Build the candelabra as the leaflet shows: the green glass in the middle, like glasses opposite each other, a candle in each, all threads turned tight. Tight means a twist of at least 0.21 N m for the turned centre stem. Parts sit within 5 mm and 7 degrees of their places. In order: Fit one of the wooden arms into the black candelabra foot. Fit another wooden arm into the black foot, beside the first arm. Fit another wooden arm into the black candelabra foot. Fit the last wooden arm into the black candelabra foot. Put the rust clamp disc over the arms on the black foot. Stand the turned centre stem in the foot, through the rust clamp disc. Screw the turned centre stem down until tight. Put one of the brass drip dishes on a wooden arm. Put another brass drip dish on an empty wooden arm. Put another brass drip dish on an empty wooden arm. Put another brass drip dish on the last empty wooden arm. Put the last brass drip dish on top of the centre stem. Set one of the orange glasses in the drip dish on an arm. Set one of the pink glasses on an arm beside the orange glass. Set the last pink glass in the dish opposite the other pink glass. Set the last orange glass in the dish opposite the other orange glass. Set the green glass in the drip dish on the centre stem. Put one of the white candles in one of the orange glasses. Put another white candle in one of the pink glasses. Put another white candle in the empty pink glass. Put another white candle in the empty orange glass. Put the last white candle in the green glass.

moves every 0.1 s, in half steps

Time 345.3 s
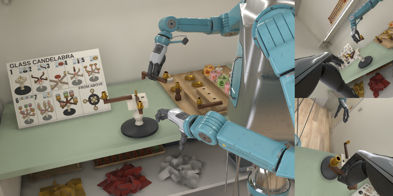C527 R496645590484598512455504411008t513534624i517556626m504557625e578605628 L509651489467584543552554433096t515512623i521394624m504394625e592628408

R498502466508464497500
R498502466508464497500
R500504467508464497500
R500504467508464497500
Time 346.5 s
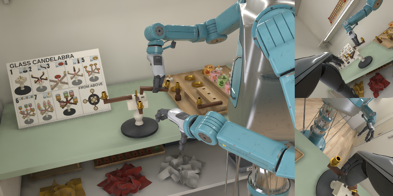C527 R497650572479597516516520403008t513534624i517556626m504557625e561608618 L509651489467584543552554433096t515512623i521394624m504394625e592628408

R500500500
hold
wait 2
R501510502498500497500
R501518502496500493500
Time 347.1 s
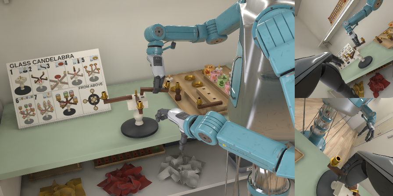C527 R497651572480597516516519403008t513534624i517556626m504557625e561609618 L509651489467584543552554433096t515512623i521394624m504394625e592628408

R501516502494500494500
R500510500
R503506498500500500500
R507504496
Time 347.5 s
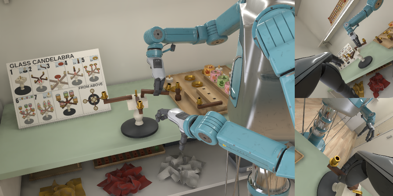C527 R497653572483598513517516403008t513534624i517556626m504557625e562609617 L509651489467584543552554433096t515512623i521394624m504394625e592628408

R508500495500500496500
R506496494498500489500
R501494497494500483500
R496492500491502478500
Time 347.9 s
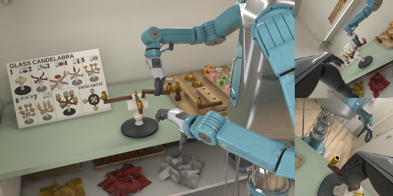C527 R498653571492599510518512402008t513534624i517556626m504557625e560609616 L509651489467584543552554433096t515512623i521394624m504394625e592628408

R490492504488502477500
R489494505486500478500
R488498507487500482500
R491502508490500488500
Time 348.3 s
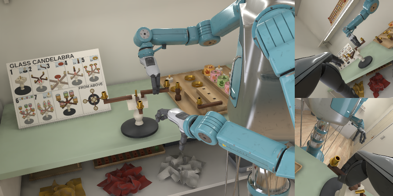C527 R496652572506600500518499402008t513534624i517556626m504557625e554608613 L509651489467584543552554433096t515512623i521394624m504394625e592628408

R493502504493500493500
hold
R500500500
hold
hold
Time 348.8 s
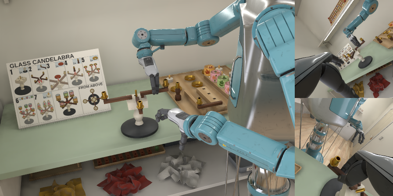C527 R496652573509600498518497402008t513534624i517556626m504557625e552608612 L509651489467584543552554433096t515512623i521394624m504394625e592628408

R498504501502498499500
R498506501503496498500
R498508501
R498508501
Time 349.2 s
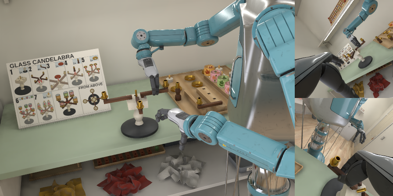C527 R496653573510600500520498402008t513534624i517556626m504557625e551608611 L509651489467584543552554433096t515512623i521394624m504394625e592628408

R500510500499500503500
R500510500499500506500
R500506500
hold
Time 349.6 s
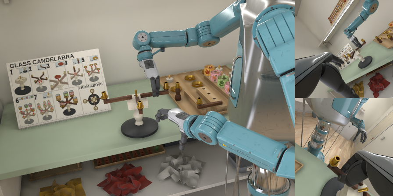C527 R496655573507600499520498402008t513534624i517556626m504557625e552609611 L509651489467584543552554433096t515512623i521394624m504394625e592628408

hold
R497502499501500497500
R497502499501500494500
R497504499501500497500
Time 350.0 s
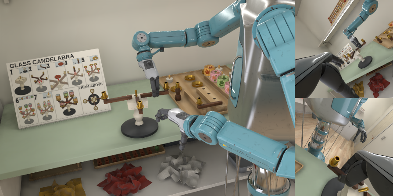C527 R496655573509600500520498402008t513534624i517556626m504557625e552609611 L509651489467584543552554433096t515512623i521394624m504394625e592628408

R499506498498500501500
hold
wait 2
R500500500
hold
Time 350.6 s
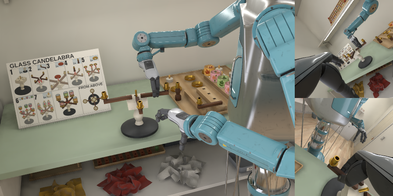C527 R496655573509600499520498402008t513534624i517556626m504557625e552609611 L509651489467584543552554433096t515512623i521394624m504394625e592628408

hold
hold
R500500500
hold
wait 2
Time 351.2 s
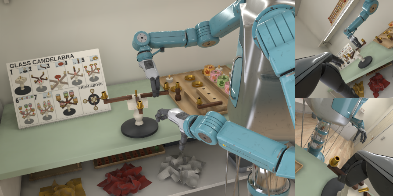C527 R496655573509600499520497402008t513534624i517556626m504557625e552609611 L509651489467584543552554433096t515512623i521394624m504394625e592628408

Rt502518494i503483493m500496499
Rt500505499i501496499m500499500
Rt500499500i499501500m500501500
Ri497502500
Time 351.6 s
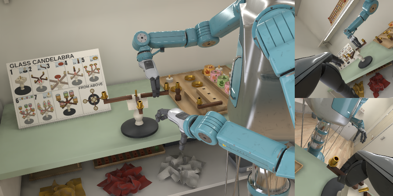C527 R496655573509600499519498402011t513531625i518558626m504558625e552609611 L509651489467584543552554433096t515512623i521394624m504394625e592628408

Rt500499499i499502499m500502499
Rt500498500i499502500m500502500
Rt500495500i499508500m500506500
Rt501493500i501509500m500508500
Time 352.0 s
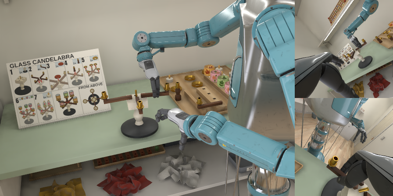C527 R496655573509600499520497402020t513528624i517563626m504563625e552609611 L509651489467584543552554433096t515512623i521394624m504394625e592628408

Rt502496500i503507500
Rm500503500
R500496500t501501500i503501500
R500484500
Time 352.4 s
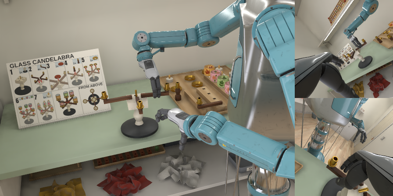C527 R496655573509600499520497402027t515526624i520568626m504567625e552609611 L509651489467584543552554433096t515512623i521394624m504394625e592628408

R498470501
R498452501
R503440498
R522432493499500503500
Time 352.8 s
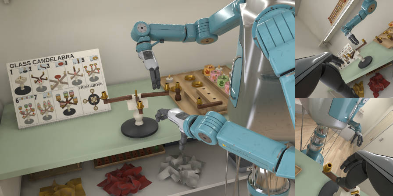C527 R497644573508600499520498402026t515526624i521568626m504567625e551606613 L509651489467584543552554433096t515512623i521394624m504394625e592628408

R544438487500500504500
R570460480501500506500
R586480475500500507500
R590490474499500506500
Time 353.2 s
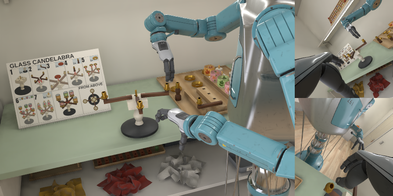C527 R512636568503600500520500402026t515526624i521568626m504567625e561606620 L509651489467584543552554433096t515512623i521394624m504394625e592628408

R581494475499500506500
R561496481500500504500
R539498487
R517498494
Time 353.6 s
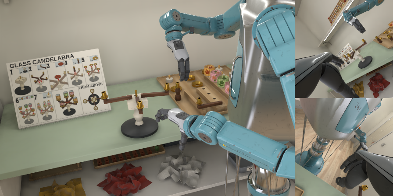C527 R524635564500600501519501402026t515526624i521568626m504567625e571606625 L509651489467584543551554433096t515512623i521394624m504394625e592628408

R504500500
hold
hold
hold
R500502504
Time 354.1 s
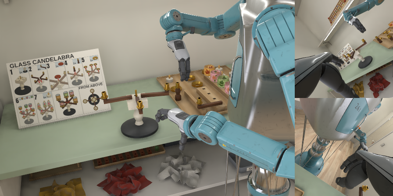C527 R524635564500600500519500402026t515526624i521568626m504567625e572606625 L509651489467584543552554433096t515512623i521394624m504394625e592628408

R505508516498498501500
R511514529e530506507
R518520540497500499500e542510507
R526524552497498499500e552508508
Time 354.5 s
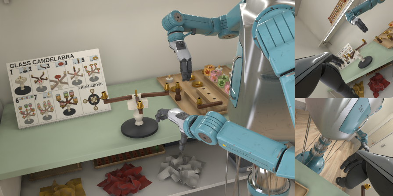C527 R525637569500600499520499402026t515526624i521568626m504567625e578607626 L509651489467584543552554433096t515512623i521394624m504394625e592628408

R531528565497496499500e560504509
R538528573e566498511
R545528576500496500500e566492511
R548522576503494501500e563486510
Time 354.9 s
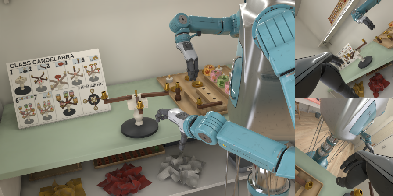C527 R534644585500600497522497403026t515526624i521568626m504567625e592606629 L509651489467584543552554433096t515512623i521394624m504394625e592628408

R549518571504492500500e556482510
R545512564504492500500e549480510
R538508554503494498500e538482507
R530504540502494499500
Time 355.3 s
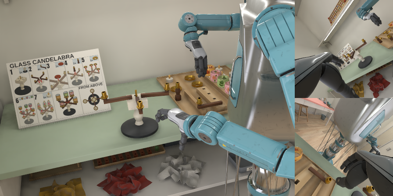C527 R544646599500600499527499404026t515526624i521568626m504567625e603603630 L509651489467584543551554433096t515512623i521394624m504394625e592628408

R520502528
R510500512502498499500
R502500503
hold
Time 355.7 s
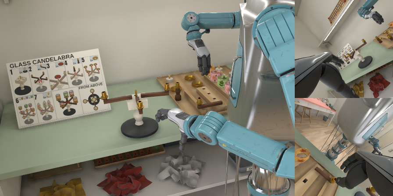C527 R547647603500600500529500404026t515526624i521568626m504567625e605601631 L509651489467584543552554433096t515512623i521394624m504394625e592628408

hold
hold
R506504494i500499500
R513512487
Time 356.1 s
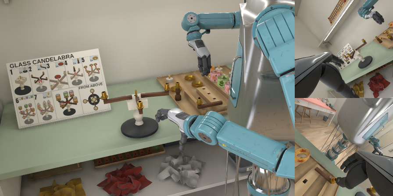C527 R547647603500600500529500404026t515526624i521568626m504567625e605601631 L509651489467584543552554433096t515512623i521394624m504394625e592628408

R517542482
R519574478
R518590479501500502500
R515588483
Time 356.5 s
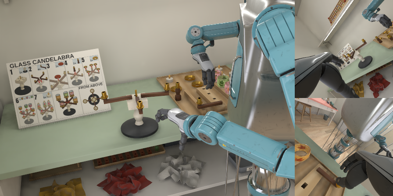C527 R551663598500600500529500404026t515526624i521567626m504567625e609606627 L509651489467584543552554433096t515512623i521394624m504394625e592628408

R510568489
R505546497
R500522500
hold
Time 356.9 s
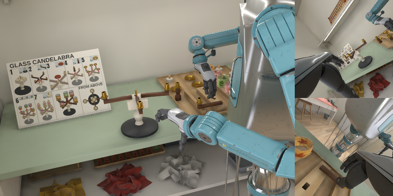C527 R552672597500600500530500404026t515526624i521567626m504567625e610610624 L509651489467584543552554433096t515512623i521394624m504394625e592628408

R500500500
hold
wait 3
R500512500
R500528500499498498500
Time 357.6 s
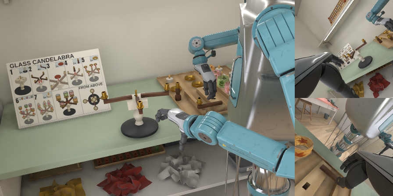C527 R552673597500600500530500404026t515526624i521567626m504567625e610610624 L509651489467584543552554433096t515512623i521394624m504394625e592628408

R498542501
R498548501
R500540500
R500528500t500502500i500497500m500498500
